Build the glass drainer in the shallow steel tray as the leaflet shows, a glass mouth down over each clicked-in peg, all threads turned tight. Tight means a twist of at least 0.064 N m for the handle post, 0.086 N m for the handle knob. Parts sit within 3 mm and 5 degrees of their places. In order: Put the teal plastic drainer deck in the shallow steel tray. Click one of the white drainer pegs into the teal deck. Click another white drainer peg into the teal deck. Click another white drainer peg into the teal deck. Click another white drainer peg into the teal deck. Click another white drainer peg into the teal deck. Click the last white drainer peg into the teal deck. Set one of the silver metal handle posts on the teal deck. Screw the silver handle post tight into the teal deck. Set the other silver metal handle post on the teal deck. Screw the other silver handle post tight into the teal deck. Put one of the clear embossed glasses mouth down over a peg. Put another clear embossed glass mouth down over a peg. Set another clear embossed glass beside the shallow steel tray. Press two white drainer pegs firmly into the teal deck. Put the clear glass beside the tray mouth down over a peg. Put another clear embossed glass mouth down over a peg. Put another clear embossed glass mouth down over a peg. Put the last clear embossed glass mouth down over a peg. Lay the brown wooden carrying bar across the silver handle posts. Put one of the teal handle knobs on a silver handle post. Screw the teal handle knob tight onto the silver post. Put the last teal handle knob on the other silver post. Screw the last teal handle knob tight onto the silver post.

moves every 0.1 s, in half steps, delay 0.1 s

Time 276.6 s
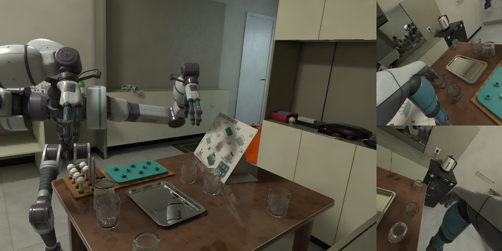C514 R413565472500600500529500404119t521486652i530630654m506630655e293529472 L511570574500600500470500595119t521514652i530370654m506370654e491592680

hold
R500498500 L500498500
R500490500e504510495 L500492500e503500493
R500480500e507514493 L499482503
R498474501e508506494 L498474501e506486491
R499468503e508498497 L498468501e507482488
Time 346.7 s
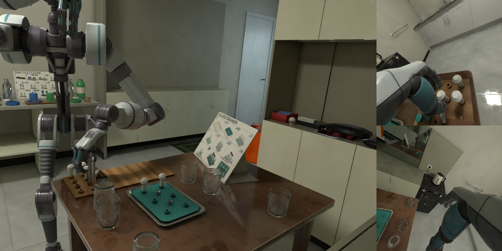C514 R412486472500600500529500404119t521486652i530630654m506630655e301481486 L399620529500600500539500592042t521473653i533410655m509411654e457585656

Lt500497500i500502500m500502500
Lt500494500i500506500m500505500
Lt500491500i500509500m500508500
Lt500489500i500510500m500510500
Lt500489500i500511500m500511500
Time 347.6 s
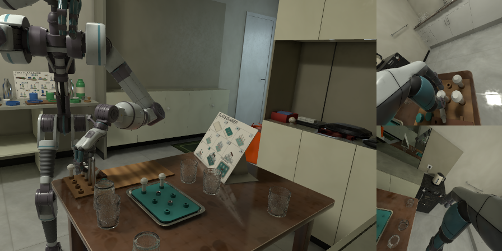C514 R412486472500600500529500404119t521486652i530630654m506630655e301481486 L399620529500600500539500592022t521464654i534421655m509422655e457585656

Li499508497m499506497
Lt502482495i498512497m500509497
Li498513497
Lm500509497
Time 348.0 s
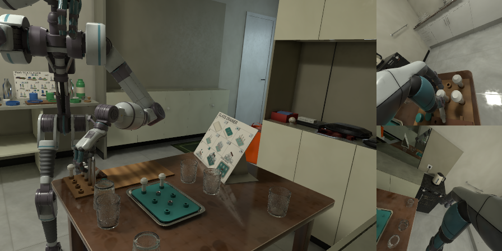C514 R412486472500600500529500404119t521486652i530630654m506630655e301481486 L399620529500600500539500592020t522462653i534421655m509422654e457585656

L500496500t502481494
L500474500t502480494m499509497
L499448498t502479493i498512496
L499420498
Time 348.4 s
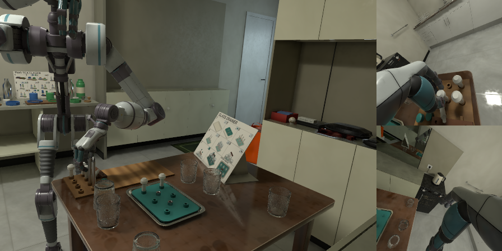C514 R412486472500600500529500404119t521486652i530630654m506630655e301481486 L399616530500600500539500592020t522462653i534422655m509423654e459584654

L502404496
L513394491e525486452
L524394486
L539400479501496502500
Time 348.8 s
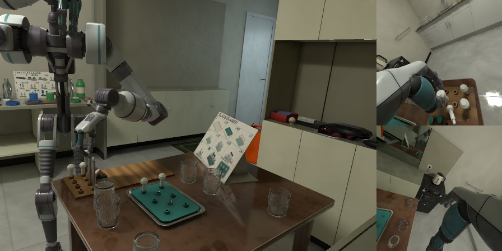C514 R412486472500600500529500404119t521486652i530630654m506630655e301480486 L400595529500600499539501592019t521462653i534422655m508423654e464581645

L551408472501494502500
L564418466500492500500
L575426461502492499500
L580434461502492499500
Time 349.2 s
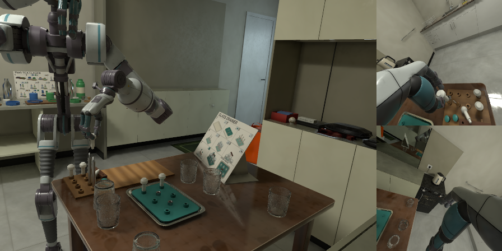C514 R412486472500600500529500404119t521486652i530630654m506630655e301481486 L412577522500600499535501594019t521462653i534422655m508423654e472573635

L583440458500492500500e526470463
L588458455500492500500
L592476454500490500500
L594502453500490500500
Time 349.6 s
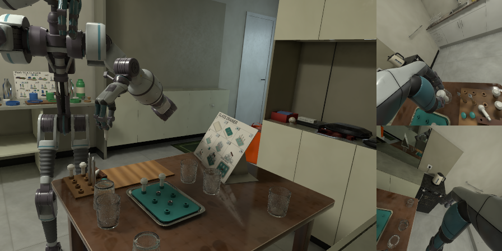C514 R412486472500600500529500404119t521486652i530630654m506630655e301481486 L430566513500600500529500596019t521462653i534422655m508423654e477567628

L592524454499490498500
L587548458499492498500
L581564462499492498500
L571576466499494498500
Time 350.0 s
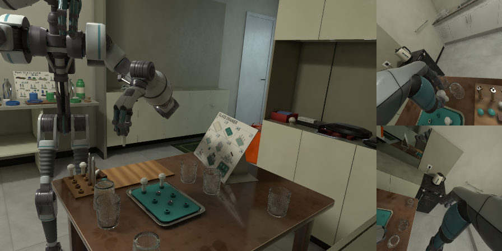C514 R412486472500600500529500404119t521486652i530630654m506630655e301481486 L450572503500600501523499597019t521462653i534422655m508423654e478566629

L565582468499494498500
L562588470499494498500e481524503
L560590471499494498500
L560590471499494498500
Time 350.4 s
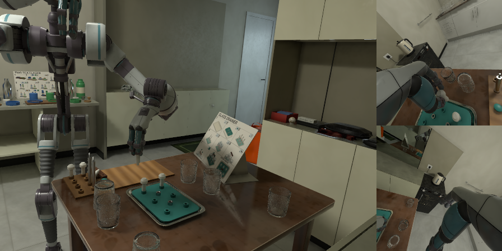C514 R412486472500600500529500404119t521486652i530630654m506630655e301481486 L464590496499600501518499598019t521462653i534422655m508423654e475570628

L559586472498494497500
L550580478498494497500
L539570483499494498500t501479494i498513496
L524558489
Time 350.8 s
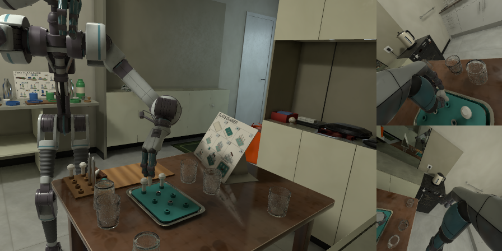C514 R413486472500600500529500404119t521486652i530630654m506630655e301481486 L476607490499600501514499599019t521462653i534422655m508423654e472573626

L508548494
L500528500
hold
hold
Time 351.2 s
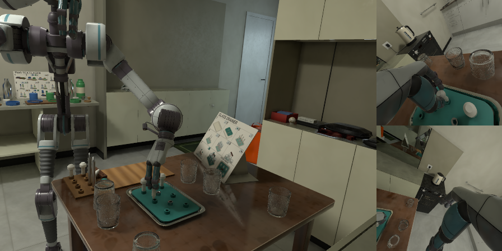C514 R412486472500600500529500404119t521486652i530630654m506630655e301481486 L478615488500600500513500599019t521462653i534422655m508423654e471575626

hold
L500502500
L503502498497500499500
L508504497496500498500
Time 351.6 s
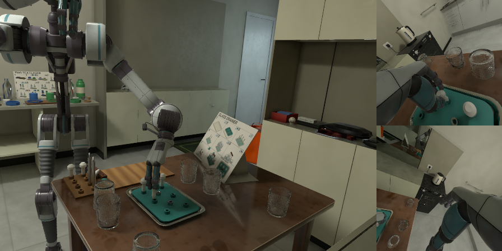C514 R412486472500600500529500404119t521486652i530630654m506630655e301481486 L478615488500600500513500599019t521462653i534422655m508423654e471575626

L506506498496500498500
L503510501
L500510500
L500506500
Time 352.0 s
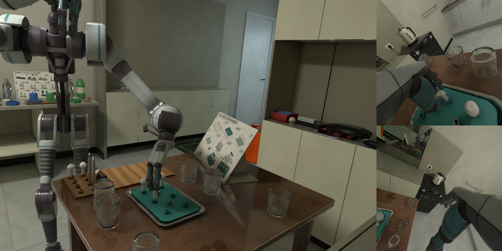C514 R412486472500600500529500404119t521486652i530630654m506630655e301481486 L479616488501600498513502599019t521462653i534422655m508423654e470575627

hold
L500500500
hold
hold
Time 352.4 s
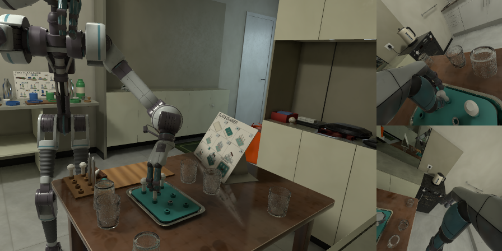C514 R412486472500600500529500404119t521486652i530630654m506630655e301481486 L479616488501600498513502599019t521462653i534422655m508423654e470575627

hold
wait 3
L499506498
L500510500
L500512500
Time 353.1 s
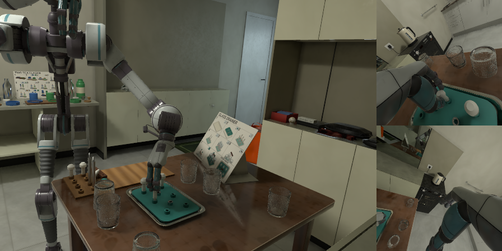C514 R412486472500600500529500404119t521486652i530630654m506630655e301481486 L479617488501600498513502599019t520462653i534422655m508423654e470575627

L500516500
L500518500
L500520500
L500522500
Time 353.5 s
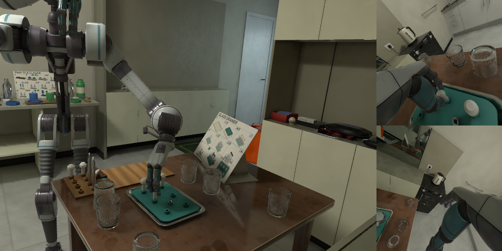C514 R412486473500600500529500404119t521486652i530630654m506630655e301481486 L479618488501600498513502599019t520462653i534422655m508423654e470576627

L500524500
L500522500
Lt504479494m500508497
hold
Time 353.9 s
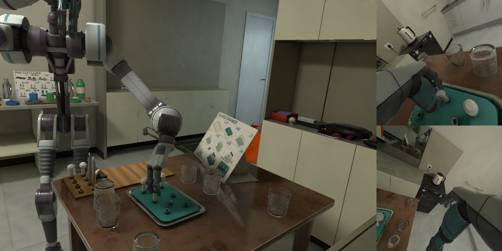C514 R412486473500600500529500404119t521486652i530630654m506630655e301481486 L479619488501600497513502599019t520462653i534422655m508423654e469576627

hold
L502502499500500500500
Lt503479493i498511496m500509496
hold
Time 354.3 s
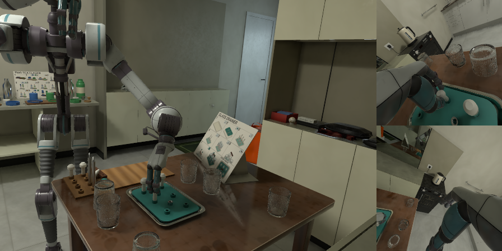C514 R412486472500600500529500404119t521486652i530630654m506630655e301481486 L479619488501600497513502599019t521462653i534422655m509423654e470576627

L502504499
hold
L500500500
hold
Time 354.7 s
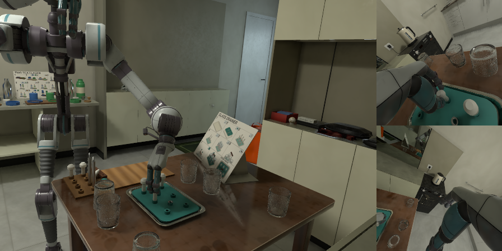C514 R412486473500600500529500404119t521486652i530630654m506630655e301481486 L479619488501600497513502599019t521462653i534422654m509423654e470576627

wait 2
Lt502482495i498510497m500508497
L500508500t501493498i499504499m500503499
L499516503501500502500t500501500i500499500m499500500
L499518503m500499500
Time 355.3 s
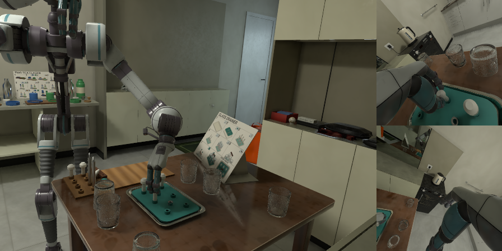C514 R412486473500600500529500404119t521486652i530630654m506630655e301480486 L479619487501600497513503599020t521463653i534422655m509423654e469576627

Li500499500m500499500
Lt500501500i500499500m501499500
Lt500502500i500498500m500498500
Lt501506500i500494500m500493500
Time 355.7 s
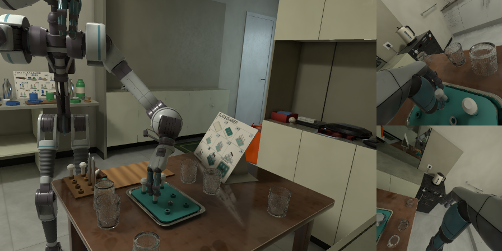C514 R413486472500600500529500404119t521486652i530630654m506630655e301481486 L479621488501600498513502599024t520465653i534419655m509421654e469576627

Lt501510500i500491500m500488500
Lt501508500
Lm500495500
Li499498500
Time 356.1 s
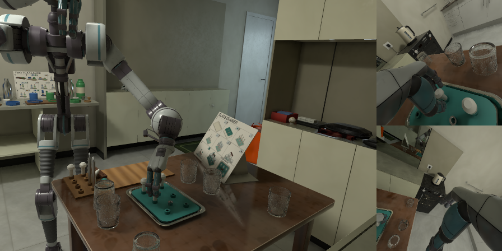C514 R412486472500600500529500404119t521486652i530630654m506630655e301481486 L479621488501600498513502599043t521474653i534411655m509410654e469576627

L500498500
L500482500
L500460500
L500442500
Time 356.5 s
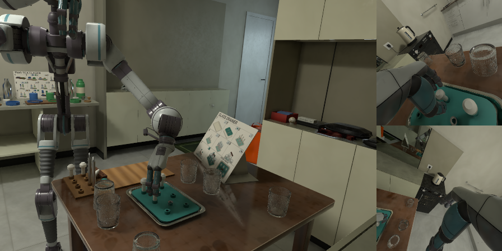C514 R412486472500600500529500404119t521486652i530630654m506630655e301481486 L479617488501600498513502599045t521474653i533410655m509409654e470575627

L499436498
L500442500
L500454500
L500474500
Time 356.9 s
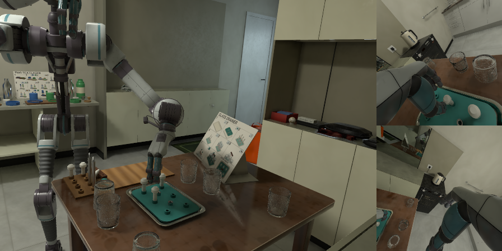C514 R412486472500600500529500404119t521486652i530630654m506630655e301481486 L479605488501600498513502599045t521474653i533409655m509409654e473572626

hold
hold
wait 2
B503503503
B508508509
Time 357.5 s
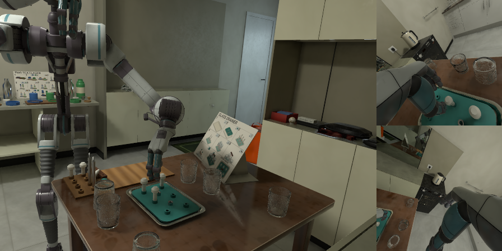C514 R413486472500600500529500404119t521486652i530630654m506630655e302481485 L479603488501600498513502599045t521474653i533409655m509409654e474571626

B514516516
B519523523
B524528529
B527532534
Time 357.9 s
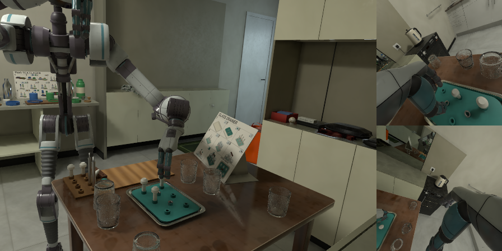C514 R429486473500600500535500406119t521486652i530630654m506630655e322481479 L495603492501600498508502600045t521474653i533409655m509409654e485571630

B529534536
B530535537
B529534536
B527532533
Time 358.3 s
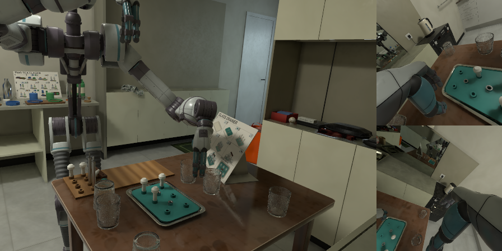C514 R464486477500600500545500410119t521486652i530630654m506630655e356481471 L527603503501600498497502600045t521474653i533409655m509409654e502571640

B523528529
B519522524
B514516517
B508509509
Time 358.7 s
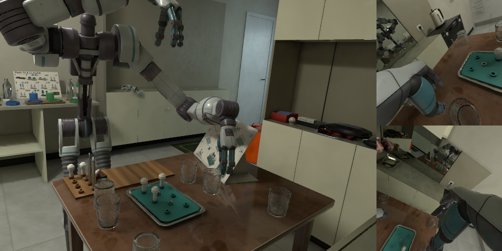C514 R491486483499600500552500414119t521486652i530630654m506630655e380480469 L551604514501600498489502599045t521474653i533409655m509409654e512571647

hold
hold
hold
hold
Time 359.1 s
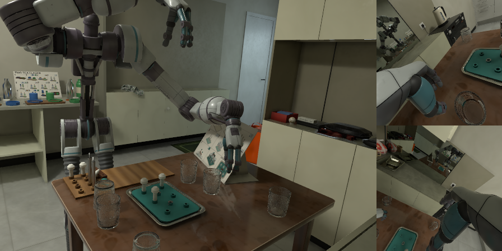C514 R492486483500600500552500415119t521486652i530630654m506630655e381480468 L553603515501600498488502599045t521474653i533409655m509409654e513571647

hold
hold
hold
hold
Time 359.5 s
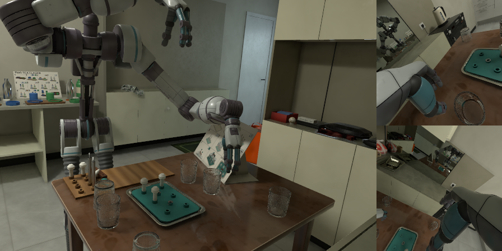C514 R493486484500600500552500415119t521486652i530630654m506630655e382481468 L553604515501600498488502599045t521474653i533409655m509409654e513571648

hold
hold
L481492494t500499500i500501500
L459482487500502500500t500494499i500503499m500502499
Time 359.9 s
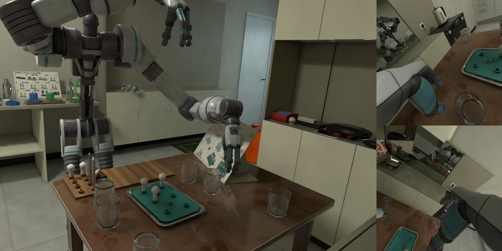C514 R492486484500600500552500415119t521486652i530630654m506630655e381481468 L553603515501600498488502599045t521474653i533410655m509409654e513572647

L435470478500504500500t500498500i500501500m500501500
L420460473500506500500t500495500i500503500m500503500
L411456470t500502501i500499501m500500501
L409456471501504502500
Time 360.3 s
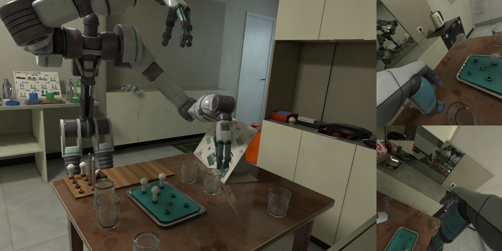C514 R492486484500600500552500415119t521486652i530630654m506630655e382481468 L538596511501600498491502600038t521470653i533412655m509412654e512573645

L407458471501506502500i500499500
L409456471501506502500
L406456469501506502500
L406456469503506501500e488512449
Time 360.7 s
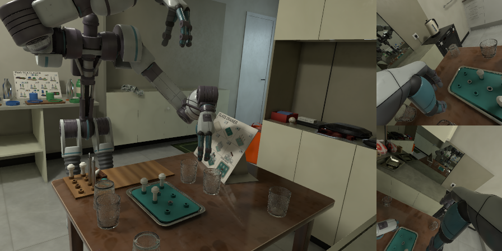C514 R492486484500600500552500415119t521486652i530630654m506630655e382481468 L518586505501600498494502600041t521473653i533411655m509411655e511575637

L406458469503506501500e486514443
L405458472500506500500
L403462477500506500500
L402466480501506502500
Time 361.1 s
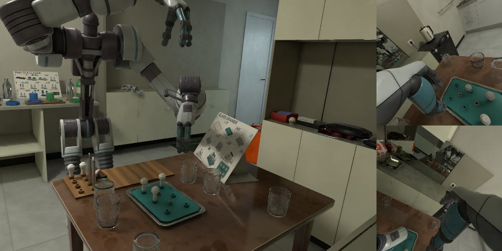C514 R492486483500600500552500415119t521486652i530630654m506630655e382481468 L497577500501600498498502600041t521473653i533411655m509411655e508577626

L399472485501506502500
L397478490501506502500
L394482495501506502500
L394488501503506501500
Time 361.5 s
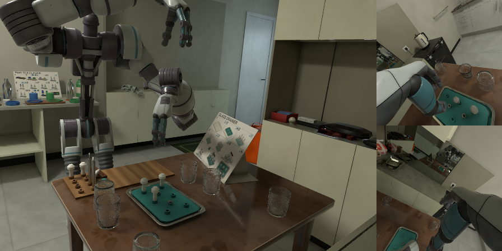C514 R492486484500600500552500415119t521486652i530630654m506630655e382481468 L475571497501600498503502600041t521473653i533411655m509411655e503580615

L395496508503506501500
L394500512500506500500
L396508518500508500500
L395514522501508502500
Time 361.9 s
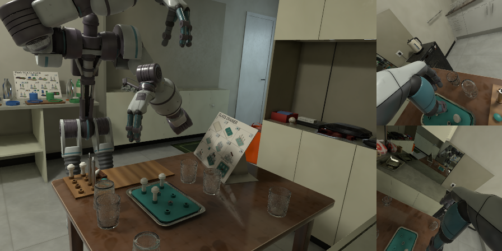C514 R492486484500600500552500415119t521486652i530630654m506630655e382481468 L452571500501600499507501600041t521473653i533411655m509411655e496585609

L398520530501506502500
L401526533500506500500
L405530536500506500500
L408534541503506501500
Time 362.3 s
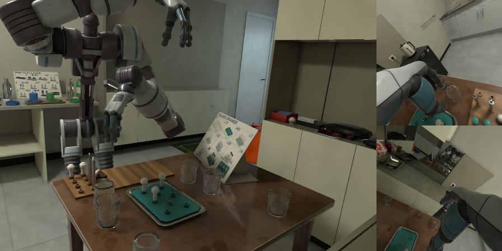C514 R492486484500600500552500415119t521486652i530630654m506630655e382481468 L431575506501600499512501599041t521473653i533411655m509411655e486591609

L410538545503506501500
L410540545500506500500
L410540545500506500500
L410538545501506502500
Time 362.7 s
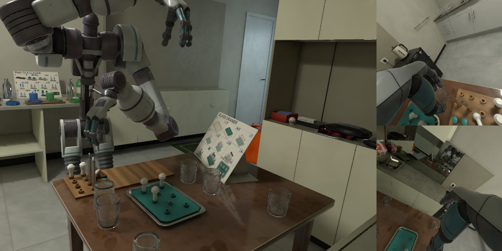C514 R492486484500600500552500415119t521486652i530630654m506630655e382481468 L412584516501600499516501599041t521473653i533411655m509411655e477597613

L412540546501506502500
L412540544500506500500
L412542544502506499500
L417548542503506501500
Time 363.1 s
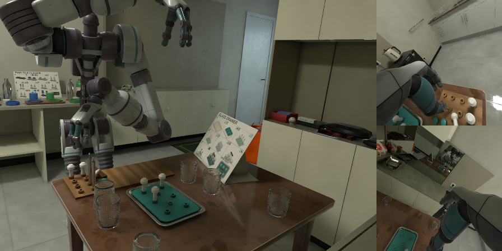C514 R492486484500600500552500415119t521486652i530630654m506630655e382481468 L393592526500600499520501598041t521473653i533411655m509411655e466602619

L435562533
L459570523
L481564513
L495548504
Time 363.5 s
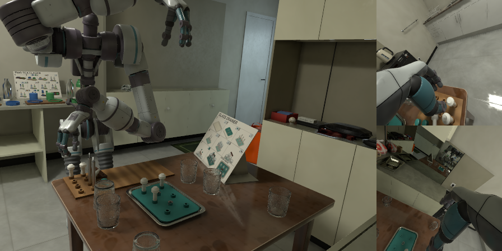C514 R492486484500600500552500415119t521486652i530630654m506630655e381481468 L381605532500600500522500598041t521473653i533411655m509411655e462605628

L502526499
Le511496502
hold
L500500500
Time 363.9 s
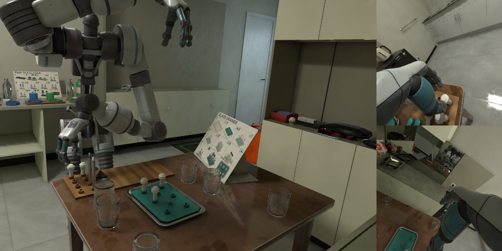C514 R492486484500600500552500415119t521486652i530630654m506630655e381480468 L381610532500600500522500598041t521473653i533411655m509411655e463604630

L500504500
L504522499
L506540498499500498500
L506546500
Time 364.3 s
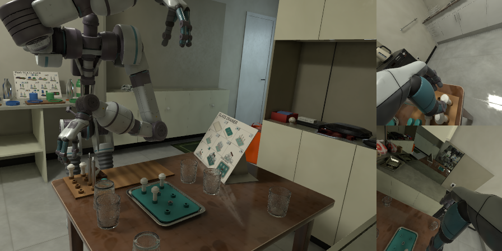C514 R492486484500600500552500415119t521486652i530630654m506630655e381481468 L381613532500600500522500598041t521473653i533411655m509411655e464604632

L503540501
L500524500
hold
hold
